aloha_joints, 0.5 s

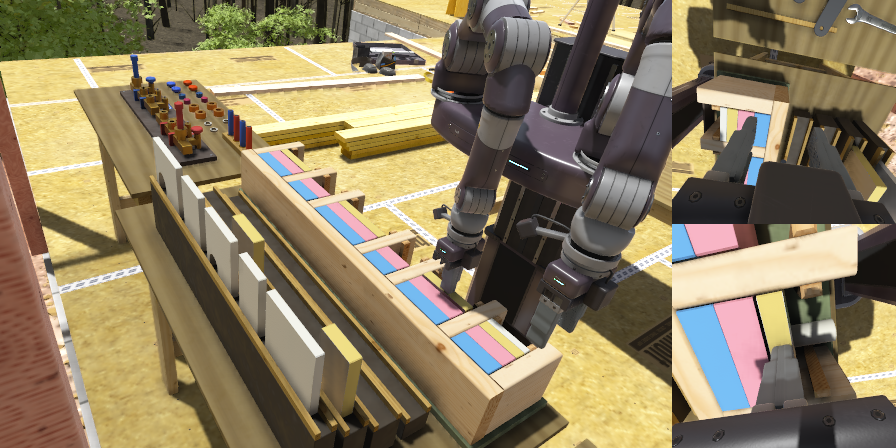R joints -55 50 41 94 2 -5 -36, 225 51 173, 0 0 -100, -100 1 0, 0. L joints 27 -1 66 88 1 26 62, 338 329 348, 1 0 -100, 100 -1 1, 58. Torso joints 961. Base. Camera 931 557 841, -50 -67 -55, -83 55 10
[0.468, -0.025, 1.157, 1.544, 0.019, 0.452, 1.079, 0.62, -0.968, 0.866, 0.720, 1.645, 0.028, -0.091, -0.624, 0.00, 0.961, 0.000, 0.000, 0.000]

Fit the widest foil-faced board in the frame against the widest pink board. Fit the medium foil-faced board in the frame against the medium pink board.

[0.468, -0.025, 1.157, 1.544, 0.019, 0.453, 1.079, 0.62, -0.969, 0.886, 0.721, 1.630, 0.028, -0.094, -0.623, 0.00, 0.960, 0.000, 0.000, 0.000]
